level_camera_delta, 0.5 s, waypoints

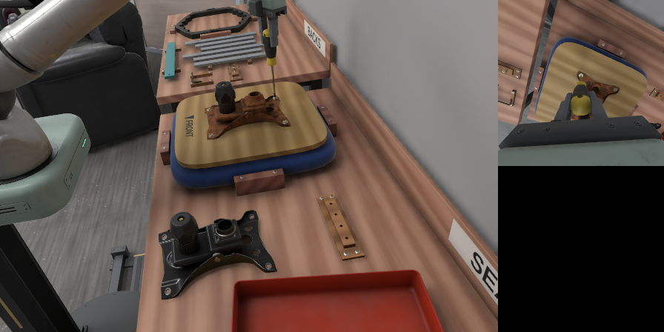R 15 364 1090, 0 100 0, 58 0 -82, 31. Base. Camera 624, -7 58 81, 99 11 0

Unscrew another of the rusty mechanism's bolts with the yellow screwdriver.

R500490500500502500491 B500500500
